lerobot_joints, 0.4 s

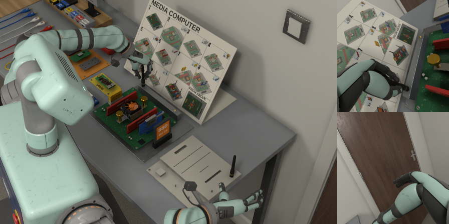R joints 1 14 -12 143 11 -72 111, 439 -176 258, 72 60 -34, 67 -74 12, 81, tips 13 -10 103, 18 89 104, 3 90 105. L joints 26 76 -32 77 109 -49 -15, 493 501 85, -2 2 -100, -94 35 2, 7, tips 14 -30 104, 19 -52 106, 3 -49 105. Torso joints 290. Base. Camera -85 -733 1306, 34 61 -72, 88 -48 1
{"right_j1.pos": 0.7, "right_j2.pos": 13.6, "right_j3.pos": -11.8, "right_j4.pos": 143.5, "right_j5.pos": 10.9, "right_j6.pos": -71.9, "right_j7.pos": 111.2, "right_grip.pos": 100, "right_thumb_x.pos": 12.6, "right_thumb_y.pos": -10.3, "right_thumb_z.pos": 103.3, "right_index_x.pos": 17.8, "right_index_y.pos": 89.0, "right_index_z.pos": 104.3, "right_middle_x.pos": 3.4, "right_middle_y.pos": 89.6, "right_middle_z.pos": 105.3, "left_j1.pos": 25.6, "left_j2.pos": 76.0, "left_j3.pos": -32.3, "left_j4.pos": 76.8, "left_j5.pos": 109.1, "left_j6.pos": -49.5, "left_j7.pos": -14.5, "left_grip.pos": 9, "left_thumb_x.pos": 14.2, "left_thumb_y.pos": -30.3, "left_thumb_z.pos": 104.1, "left_index_x.pos": 18.8, "left_index_y.pos": -51.7, "left_index_z.pos": 105.7, "left_middle_x.pos": 2.9, "left_middle_y.pos": -48.8, "left_middle_z.pos": 105.1, "t1.pos": 289.7, "forward.pos": 0.0, "left.pos": 0.0, "turn_left.pos": 0.0}

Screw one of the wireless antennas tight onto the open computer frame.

{"right_j1.pos": 0.9, "right_j2.pos": 13.5, "right_j3.pos": -11.8, "right_j4.pos": 143.6, "right_j5.pos": 11.1, "right_j6.pos": -72.3, "right_j7.pos": 111.2, "right_grip.pos": 100, "right_thumb_x.pos": 12.6, "right_thumb_y.pos": -10.3, "right_thumb_z.pos": 103.3, "right_index_x.pos": 17.8, "right_index_y.pos": 89.0, "right_index_z.pos": 104.3, "right_middle_x.pos": 3.4, "right_middle_y.pos": 89.6, "right_middle_z.pos": 105.3, "left_j1.pos": 25.3, "left_j2.pos": 77.8, "left_j3.pos": -36.2, "left_j4.pos": 92.0, "left_j5.pos": 63.6, "left_j6.pos": -56.3, "left_j7.pos": 67.9, "left_grip.pos": 15, "left_thumb_x.pos": 14.2, "left_thumb_y.pos": -28.1, "left_thumb_z.pos": 104.1, "left_index_x.pos": 17.7, "left_index_y.pos": -52.7, "left_index_z.pos": 105.6, "left_middle_x.pos": 2.9, "left_middle_y.pos": -51.3, "left_middle_z.pos": 105.1, "t1.pos": 288.9, "forward.pos": -0.1, "left.pos": 0.0, "turn_left.pos": 0.0}
